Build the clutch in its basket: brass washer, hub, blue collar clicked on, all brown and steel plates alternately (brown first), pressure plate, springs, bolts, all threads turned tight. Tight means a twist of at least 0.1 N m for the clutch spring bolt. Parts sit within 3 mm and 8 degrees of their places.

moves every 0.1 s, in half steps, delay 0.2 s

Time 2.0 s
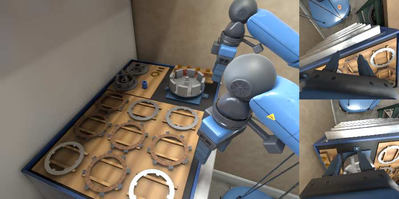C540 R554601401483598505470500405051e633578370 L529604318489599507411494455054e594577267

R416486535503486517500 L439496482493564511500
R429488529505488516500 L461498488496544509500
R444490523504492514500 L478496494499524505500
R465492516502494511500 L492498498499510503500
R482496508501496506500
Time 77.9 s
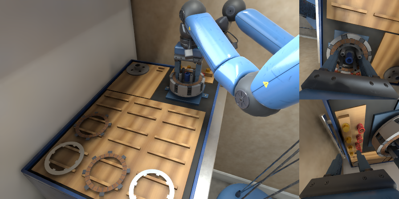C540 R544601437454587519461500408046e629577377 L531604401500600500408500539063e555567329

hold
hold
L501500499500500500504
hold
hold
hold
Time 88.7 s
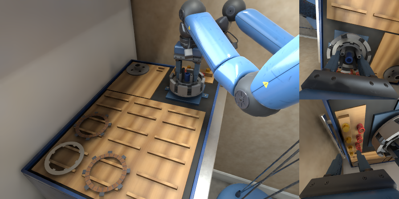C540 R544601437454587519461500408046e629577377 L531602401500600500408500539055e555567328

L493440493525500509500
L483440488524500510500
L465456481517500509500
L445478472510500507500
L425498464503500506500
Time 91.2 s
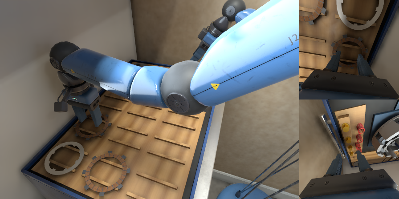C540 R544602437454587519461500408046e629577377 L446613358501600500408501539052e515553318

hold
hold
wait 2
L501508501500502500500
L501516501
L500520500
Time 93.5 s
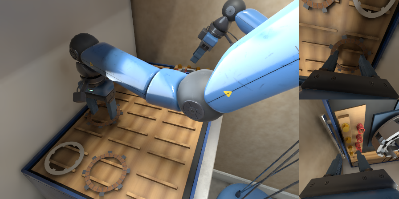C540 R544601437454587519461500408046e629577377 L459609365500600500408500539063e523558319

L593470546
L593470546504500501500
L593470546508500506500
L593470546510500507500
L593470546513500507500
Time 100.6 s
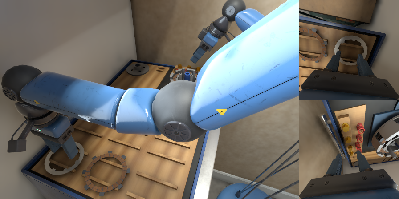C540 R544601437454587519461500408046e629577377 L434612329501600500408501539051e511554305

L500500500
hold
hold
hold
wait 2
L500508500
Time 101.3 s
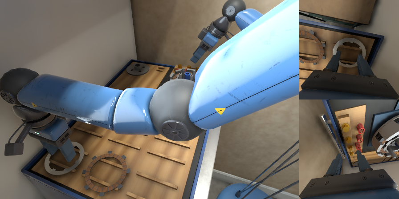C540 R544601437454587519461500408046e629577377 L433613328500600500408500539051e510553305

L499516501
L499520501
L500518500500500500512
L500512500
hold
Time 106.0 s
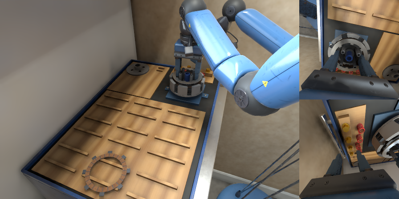C540 R544602437454587519461500408046e629577377 L531601401500600500408500539060e555566329

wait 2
L499504499
L499510499499502501500
L500512500
L500508500500500500500
L500504500
hold
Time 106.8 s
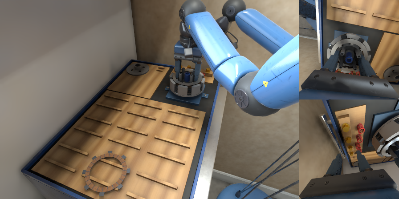C540 R544601437454587519461500408046e629577377 L531603401500600500408500540060e555566329

hold
L500500500500500500495
hold
hold
hold
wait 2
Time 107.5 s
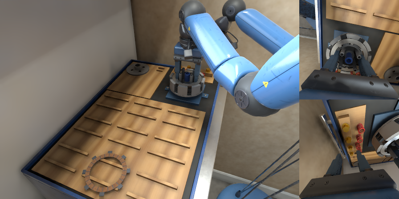C540 R544601437454587519461500408046e629577377 L531604401500600500408500539060e555566329

hold
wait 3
L501492499
L500482500501500501500
L500466500511500503500
L499450499521500507500
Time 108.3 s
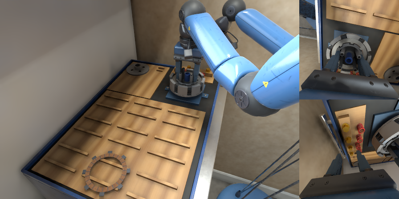C540 R544601437454587519461500408046e629577377 L531603401500600500408500539055e555566329

L493444490525500509500
L489446483525500509500
L485462476518500507500
L479478473510500504500
L472494466504500504500
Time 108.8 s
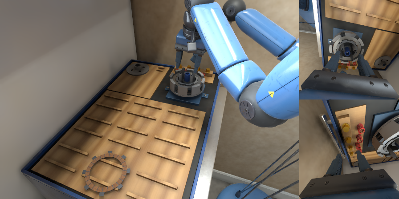C540 R544601437454587519461500408046e629577377 L529590400494598518408487538055e557570322

L467504457500500503497
L455512443497498503500
L447518431496498504500
L442520423493500504500
L439524417491500503500
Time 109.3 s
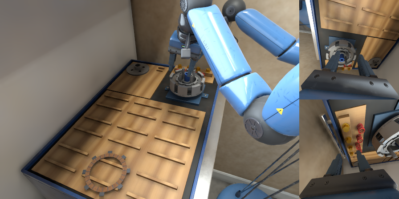C540 R544602437454587519461500408046e629577377 L521589389490597522409482537053e556573314

L439526417491498503500
L437526419494498503500
L437524419493500501500
L439526417490500501500
L439526417490500498500
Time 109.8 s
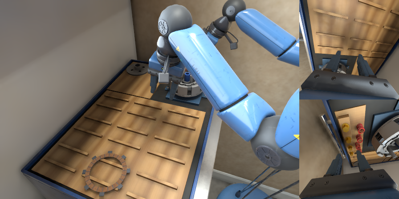C540 R544601437454587519461500408046e629577377 L504596367487598516409482538052e556575303

L437526419489498497500
L437524419490498496500
L439524420492500494500
L437524419490500493500
L437524419490500490500
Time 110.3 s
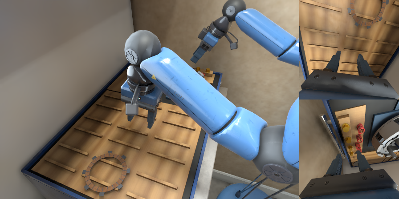C540 R544601437454587519461500408046e629577377 L487603344490599508409488538052e553576298

L440524422492500489500
L444522429493500490500
L455520443
L468516459
L482510476
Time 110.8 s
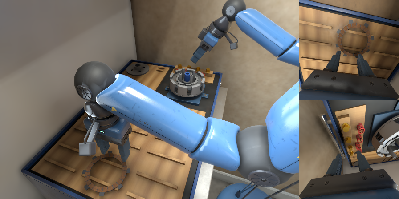C540 R544601437454587519461500408046e629577377 L470610322500600501408499539052e543573296

L493506490
L499504496
hold
hold
hold
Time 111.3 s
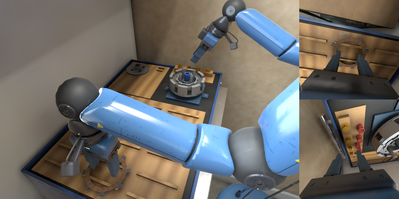C540 R544601437454587519461500408046e629577377 L466613316500600500408500539052e540573295

hold
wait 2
L500508500
L500518500
L500522500
L500518500500500500514
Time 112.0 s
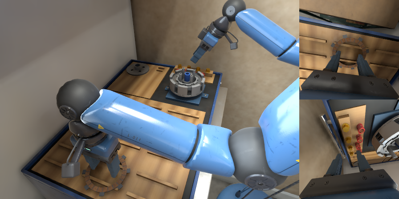C540 R544601437454587519461500408046e629577377 L465614316500600500408500539052e541573295

L500510500
hold
L500500500
hold
hold
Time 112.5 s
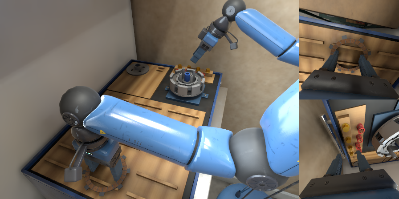C540 R544601437454587519461500408046e629577377 L465617316500600500408500539063e541573295

L501494501
L503486503
L508480511
L518476524
L532474541
L545474557
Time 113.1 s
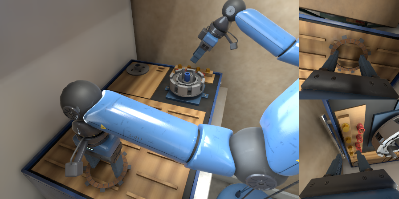C540 R544601437454587519461500408046e629577377 L467614318500600500408500539063e541573295

L553474569503500503500
L558474577504500507500
L563474579507500510500
L563474579511500511500
L560474578511500509500
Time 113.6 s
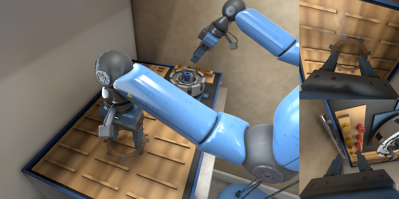C540 R544602437454587519461500408046e629577377 L480607336496600502408495539063e548574298

L560474578508500506500
L561474580510500504500
L561474580511500503500
L560474581510500502500
L560474581511502500500
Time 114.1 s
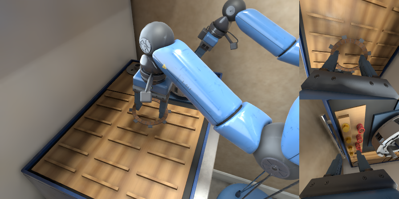C540 R544601437454587519461500408046e629577377 L497600357488599511409485538063e555576300

L561476580509502497500
L563478581504500496500
L563482581503500494500
L561486583503502494500
L558492580500502494500
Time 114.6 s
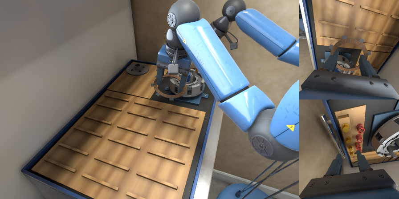C540 R544601437454587519461500408046e629577377 L514594380489598517409483537063e556574308

L556498571496500493500
L546508559493500493500
L533520543494500494500
L521528527492500494500
L510532513487500496500
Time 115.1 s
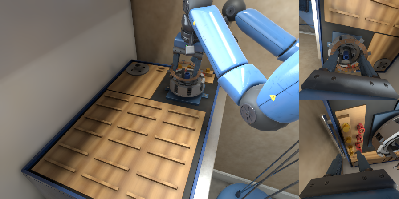C540 R544601437454587519461500408046e629577377 L529594399495599514408490538063e556570322

L504526504487500496500
L501516501489500494500
L500506500490500496500
L499504499492500497500
L500500500
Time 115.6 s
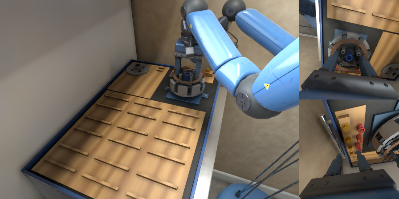C540 R544601437454587519461500408046e629577377 L531601402499600503408498539063e556567328

hold
hold
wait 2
L500506500
L500510500499502501500
L501512499
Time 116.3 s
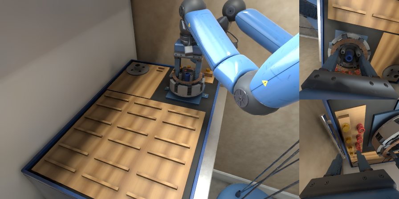C540 R544601437454587519461500408046e629577377 L531601401500600500408500539063e555566329

L500510500
hold
hold
L500498500500500500493
hold
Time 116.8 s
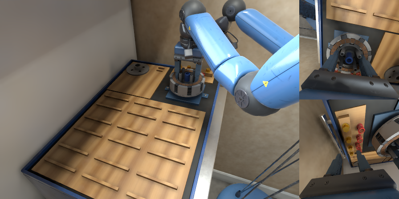C540 R544601437454587519461500408046e629577377 L531604401500600499408500540063e555566329

L501500499
hold
hold
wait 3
R497494500 L500492500
R494490500 L500482500503500500500
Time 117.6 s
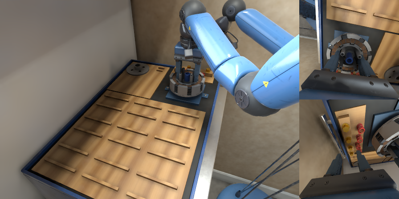C540 R544601437454587519461500408046e629577377 L531604401500600499408500540056e555566329

R482490504 L500466500511500503500
R465494507 L499452499521500507500
R440500511 L496444490525500509500
R421506516 L492446483525500509500
R406510519 L489460477520500509500
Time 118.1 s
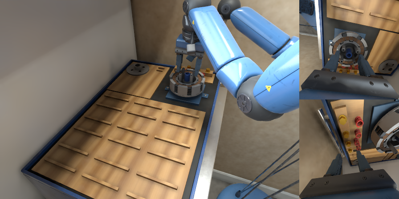C540 R538600438454587519461500408046e626577380 L531595401496599510408492539056e556568326

R399512520 L486476472513500507500
R397512520 L481492463506498506500
R397512520 L477504453501498504500
R397510520 L471514436499500504500
R397510520 L464520423496500504495
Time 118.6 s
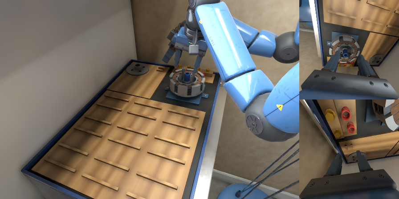C540 R511603443454587519461500408046e607572390 L527587393489597524409481537056e558572317

R401510519 L460526416493498504500
R408510517 L459530412493498504500
R425510515 L459532409491500503500
R448510512 L459532409490500498500
R472508508 L460530413489498497500
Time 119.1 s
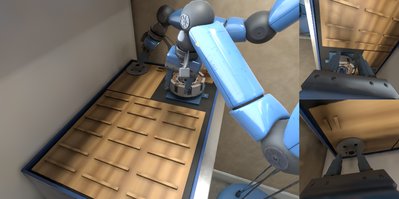C540 R485606448454587519461500408046e584558399 L516594371486597519410479537051e561576302

R489504503 L461528418489498497500
R497502500 L467524429490500496500
R500502500 L475520443492500494500
L483512463
L492506480
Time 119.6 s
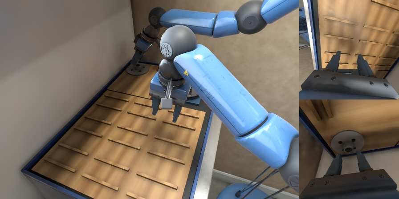C540 R479608450454587519461500408046e577551402 L506602349489599511409486538051e564577292

R500500500 L496502493
hold
hold
hold
R501508499501500499500
R503518497
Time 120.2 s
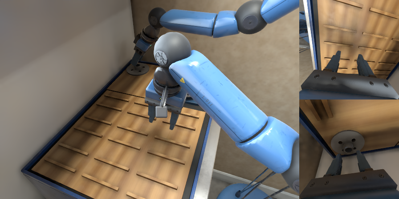C540 R479608450454587519461500408046e577551402 L504603345490599509409487538051e564577291

R501522496
R501520499
R500510500
L501500499
hold
